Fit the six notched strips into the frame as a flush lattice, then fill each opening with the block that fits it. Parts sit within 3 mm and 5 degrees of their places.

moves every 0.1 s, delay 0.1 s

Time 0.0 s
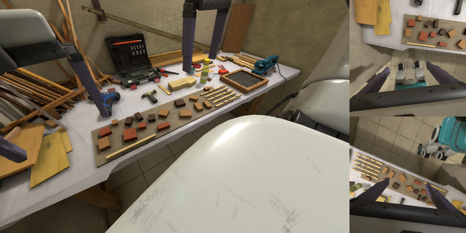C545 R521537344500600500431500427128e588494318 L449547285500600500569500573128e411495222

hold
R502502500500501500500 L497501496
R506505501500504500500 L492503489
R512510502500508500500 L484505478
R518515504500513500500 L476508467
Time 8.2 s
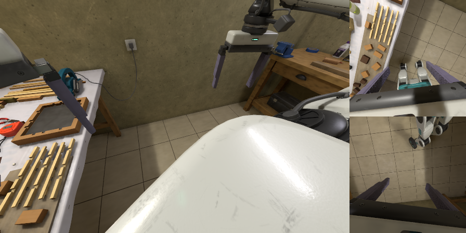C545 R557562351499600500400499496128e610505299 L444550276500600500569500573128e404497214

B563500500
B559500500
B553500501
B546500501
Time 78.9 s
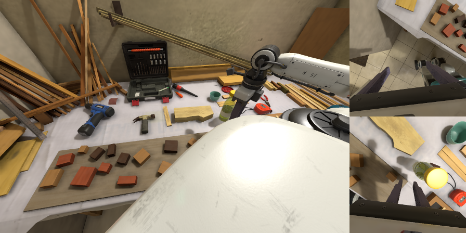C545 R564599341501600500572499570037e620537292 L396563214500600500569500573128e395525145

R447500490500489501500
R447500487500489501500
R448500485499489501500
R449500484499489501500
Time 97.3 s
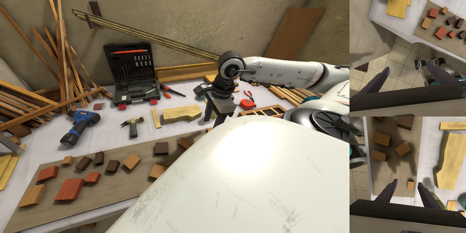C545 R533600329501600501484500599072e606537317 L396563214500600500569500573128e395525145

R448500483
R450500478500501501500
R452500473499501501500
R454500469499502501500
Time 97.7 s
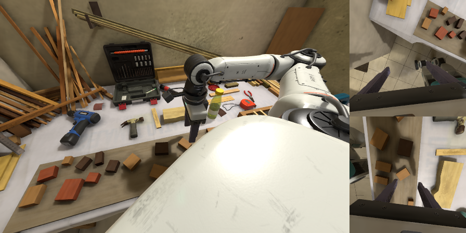C545 R511600320501600500486500599072e583537337 L396563214500600500569500573128e395525145

R454500470e436497526 Le500500501
R452500475500502501500
R450499479
R449500479499501501500
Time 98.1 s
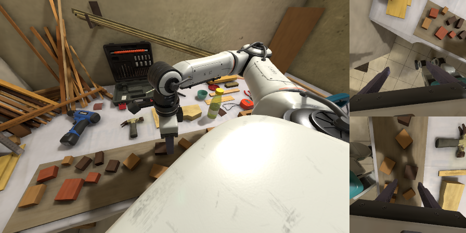C545 R490599309501600501489499599072e554536347 L396563214500600500569500573128e395525145

R449500479499501501500
R449500479500502501500
R449500478e442497490
R449500478500501501500e445495485
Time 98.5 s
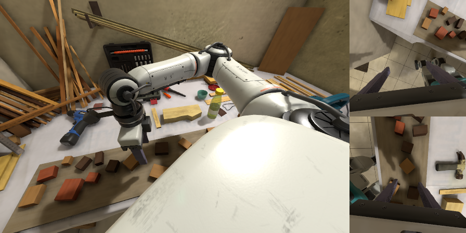C545 R468600299501600500491500600072e526536345 L396563214500600500569500573128e395525145

R449500479500501501500
R449500478500502501500
R449499477
R450500477500501501500
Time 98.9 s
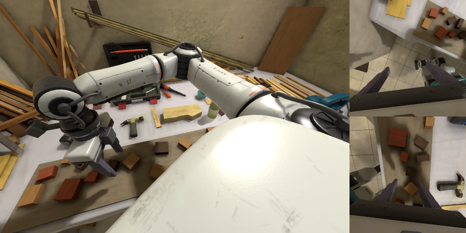C545 R445599289501600500493500600072e504534335 L396562214500600500569500573128e395525145

R450500477500501501500
R450500477500501501500
R452501478500501501500
R456501480500501502500
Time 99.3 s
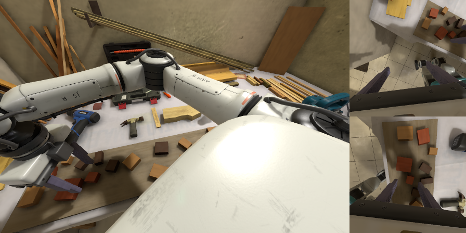C545 R424599279502600500495500600072e486534320 L396562214500600500569500573128e395525145

R467504485500501502500
R481509493
R492509499
R498505500
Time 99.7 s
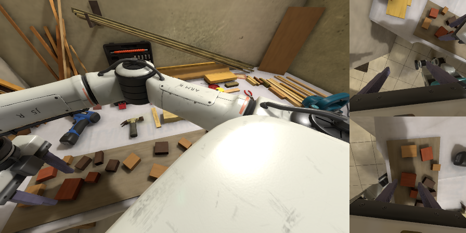C545 R414602275501600500497500600072e480535311 L396562214500600500569500573128e395525145

hold
R500500501
hold
hold
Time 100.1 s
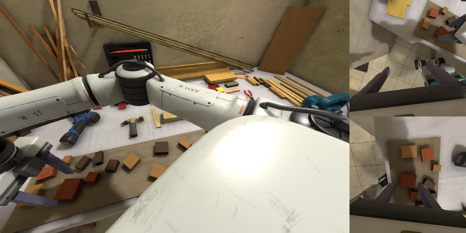C545 R414602275500600500496500600072e480535311 L396562214500600500569500573128e395525145

hold
R500509500500499500500
R499517501
R500518501500499500500
R500513500
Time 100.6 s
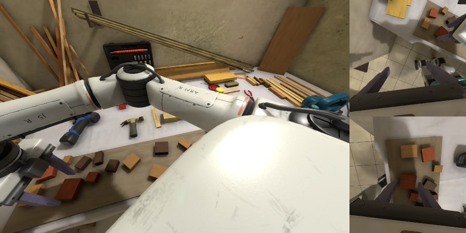C545 R414607275500600500495500600072e480538311 L396562214500600500569500573128e395525145

R500507500
hold
hold
R500500500500500500460
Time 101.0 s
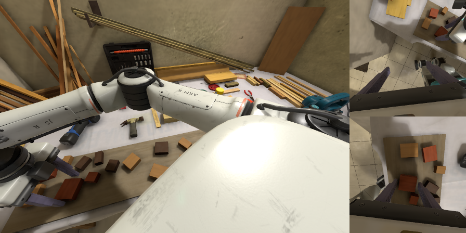C545 R414609275500600500495500600072e480539311 L396562214500600500569500573128e395525145

R500500500500500500460
R500500500500500500460
hold
hold
R500500500500500500460
R500500500500500500490
R500500500500500500490
R500500500500500500490
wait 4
R500491500
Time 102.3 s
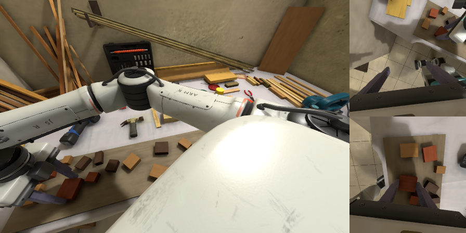C545 R414609275500600500495500600059e480539311 L396562214500600500569500573128e395525145

R502480501
R512471507500502500500
R524469514500505500500
R536476522500507499500
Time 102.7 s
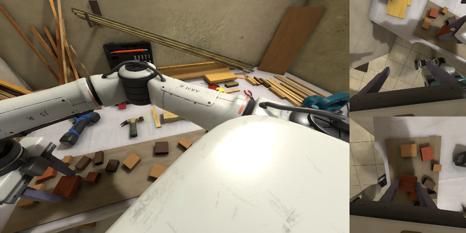C545 R418600277500600500497500600059e484533317 L396563214500600500569500573128e395525145

R544487525499508499500
R547495526499509499500
R549498526500510499500
R550499525500510499500
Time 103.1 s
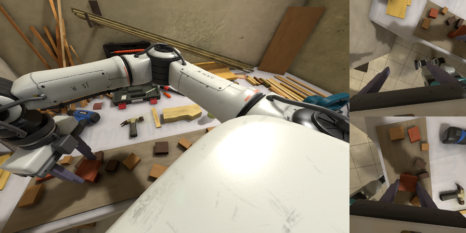C545 R436595288499600500510500600059e501532333 L396562214500600500569500573128e395525145

R550500524500509499500
R550501524500509498500
R550501524500509498500
R550501523500509499500
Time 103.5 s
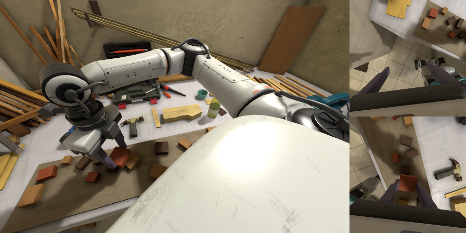C545 R458595298499600500524500597059e522532344 L396562214500600500569500573128e395525145

R551501522500510499500
R552501521499510499500
R552501521499509499500e562501503
R551500520500509499500e563500498
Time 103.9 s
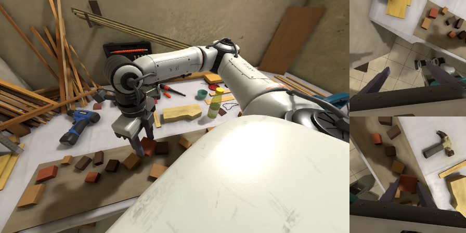C545 R480595308499600500537501593059e548534347 L396563214500600500569500573128e395525145

R551500520500509499500e563499491
R552501519500509499500
R551500520500510499500
R549500523500510499500
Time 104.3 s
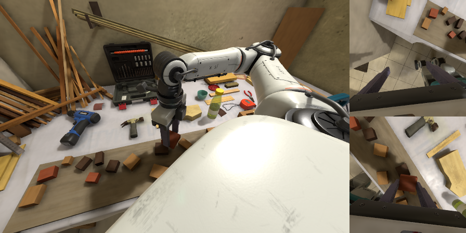C545 R503596316499600500550501587059e578535340 L396563214500600500569500573128e395525145

R548500527500509499500
R549500526500509499500
R550500521501509499500
R552500515501509499500
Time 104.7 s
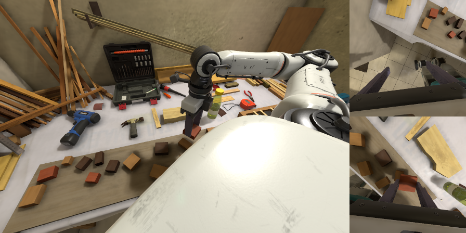C545 R524596327499600499562501579059e602537322 L396563214500600500569500573128e395525144

R550500511500508499500e537505452
R531500506500505499500e520505470
Re504504491
hold
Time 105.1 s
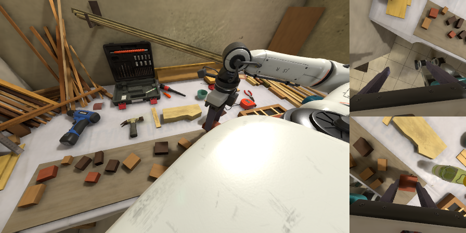C545 R541595330500600500569500572059e612538309 L396562214500600500569500573128e395525145

R499500500
R504500500
R523500500500504500500
R544500500500508500500
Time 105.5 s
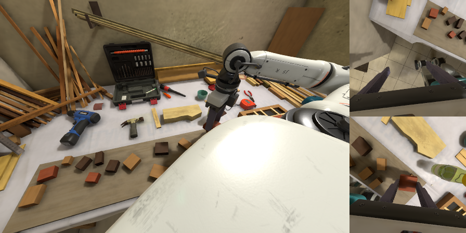C545 R543596330500600500569500572059e615539305 L396563214500600500569500573128e395525145

R554499502500509500500
R554499505500509500500
R553500507500510499500e511495453
R554500509500510499500e506492459
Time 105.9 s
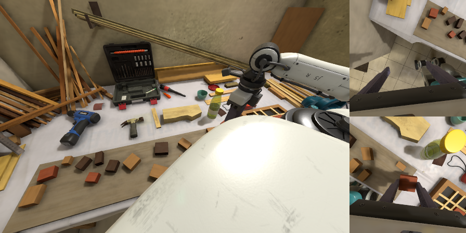C545 R565595332499600499579501562059e622538281 L396563214500600500569500573128e395525145

R554500509501509499500e503496465
R554500508501509499500e501499472
R554500507500509499500e500499479
R555500507500509499500e499500485
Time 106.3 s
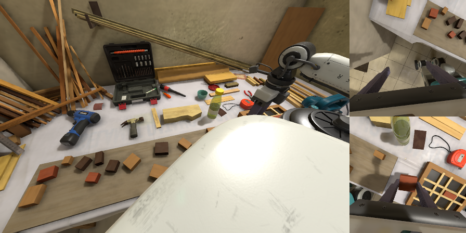C545 R589595335499600500587500550059e623537268 L396563214500600500569500573128e395525145

R555500506500509499500e500499487
R554500505500509499500e500498491
R554500504500509499500e500499495
R553500504500509499500e500500499
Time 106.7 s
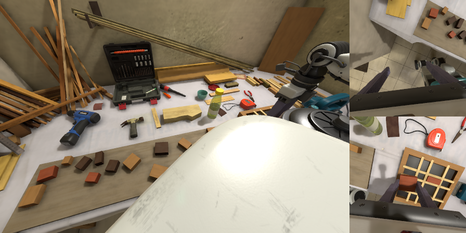C545 R613595338499600500593501537059e623537264 L396563214500600500569500573128e395525145

R549502503500509499500
R542505503500507499500
R526510502501504499500
R510513501
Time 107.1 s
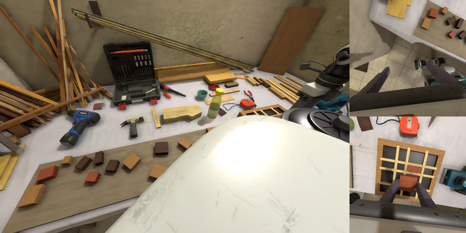C545 R633597338499600499596501526059e623537265 L396563214500600500569500573128e395525145

R502509501
hold
hold
hold
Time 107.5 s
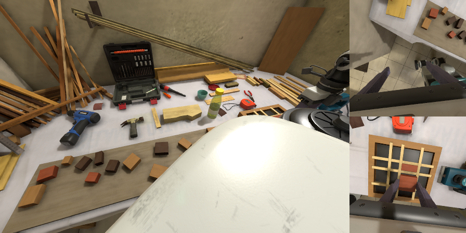C545 R635600339500600500597500526059e623538264 L396563214500600500569500573128e395525145

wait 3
R499501500499500500500
R498503500
R498505500
R499506500
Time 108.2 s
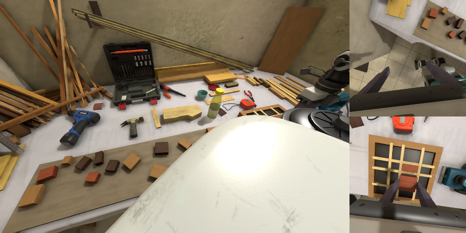C545 R634601339500600499597500526059e623538265 L396563214500600500569500573128e395525145

R500506500
R500505500
R500506500
R500508500
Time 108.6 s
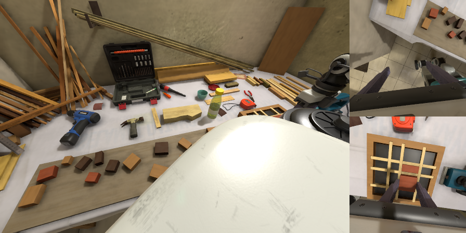C545 R634604339500600499597500526059e623539265 L396563214500600500569500573128e395525145

R500508500e500505501
R500506500e500505501
Re500502501
R500501500
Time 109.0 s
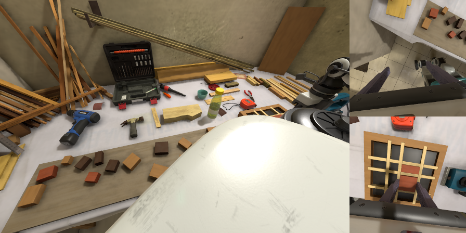C545 R634606339500600499597500526059e623540265 L396563214500600500569500573128e395525145

hold
hold
R500501500499500500510
R500501500500500500509
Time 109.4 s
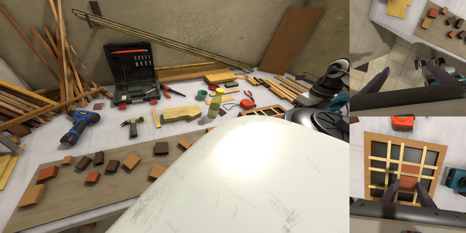C545 R634607339500600499597500526059e623540265 L396563214500600500569500573128e395525145

hold
hold
R500499500
R500491500
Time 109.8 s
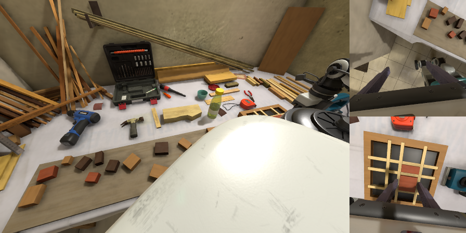C545 R634607339500600500597500526068e623540265 L396563214500600500569500573128e395525145

R500484500
R500488500
hold
hold
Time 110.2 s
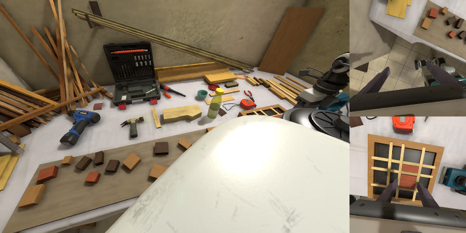C545 R634602339500600500597500526068e623538265 L396563214500600500569500573128e395525145

hold
R493496499
R483492499500498500500e500499499
R469493498500496500500e500500498
R456496497500495500489e500501497
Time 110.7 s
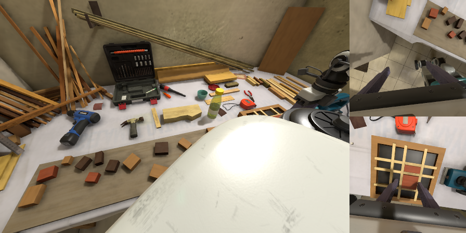C545 R629600339500600500596500528068e623538264 L396563214500600500569500573128e395525145

R449498495500494500500e500502498 Le499502501
R447499495500493500500e500502501
R447501495499493501500e501501506
R446501495499493501500e501501511 Le501498499
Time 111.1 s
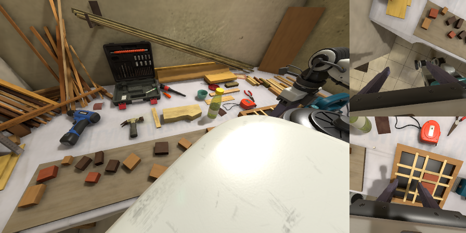C545 R607599337501600500593499537060e623539264 L396563214500600500569500573128e395526145

R446500494500493501500e500502515
R446500494500493501500e500499520
R447501494500493501500e499499525
R447500494500493501500e498501530
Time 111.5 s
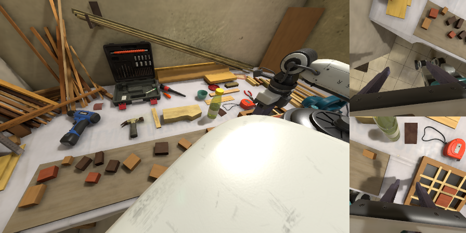C545 R583599334501600500588499547057e623538273 L396563214500600500569500573128e395525145

R446500493499493501500e497500536
R447500492499493501500e494499541
R447500494500493501500e489498547
R447500496500493501500e483498553
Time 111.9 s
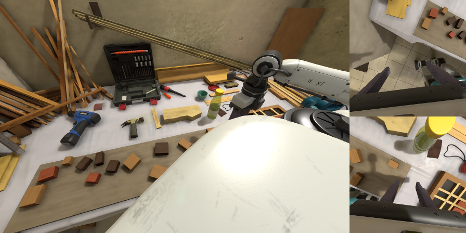C545 R560600331501600500583499556057e620538292 L396564214500600500569500573128e395526145

R446500497500493501500e476497557
R446500497500493501500e470498557
R447500494500494501500
R447500490500494501500
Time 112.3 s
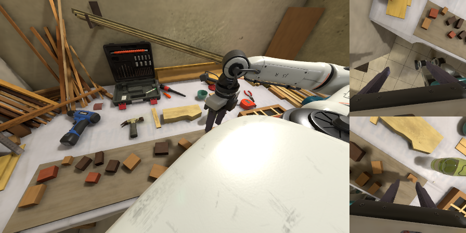C545 R536600330501600500577499564057e607537317 L396563214500600500569500573128e395525145

R448500485500493501500
R449500483499493501500
R449500484499493501500
R448500487500493501500e441498533
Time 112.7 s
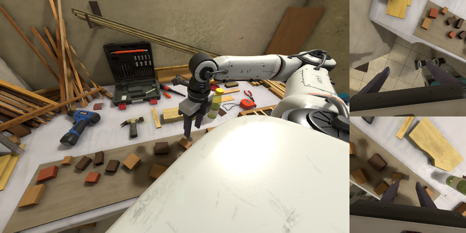C545 R514600323501600499570500572057e584537337 L396563214500600500569500573128e395525145

R447500488500493501500e439497526 Le501498499
R447500488500493501500e440498520
R448500488500493501500e439500513
R448499488500493501500e442500508
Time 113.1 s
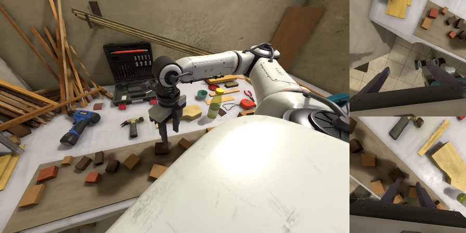C545 R491600318501600500562500579057e556536347 L396563214500600500569500573128e396525144

R449500487500493501500e442499502
R448500487500493501500e445499498
R448500487500493501500e445499493
R448500486500493501500e449498490
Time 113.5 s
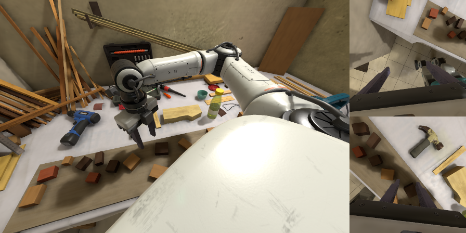C545 R468600313501600500553500585057e531536346 L396563214500600500569500573128e396525144

R448500486500493501500e450498486
R448499486500493501500e453499483
R449500485500493501500
R449500485501493501500
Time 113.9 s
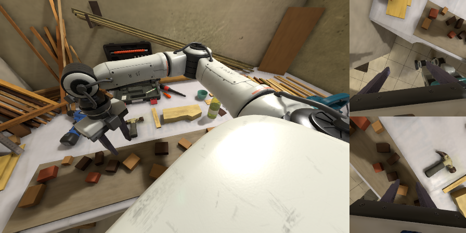C545 R445599306502600499544500590057e509534338 L396563214500600500569500573128e395524145

R448500485501493502500
R449500485500493502500
R453501486500493501500
R460503487500494501500
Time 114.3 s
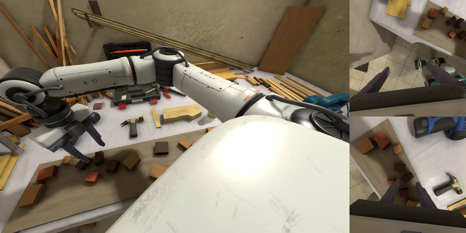C545 R423599299501600500535500594057e490534324 L396563214500600500569500573128e395524145

R474507492
R488510498500498501500
R496507501
hold
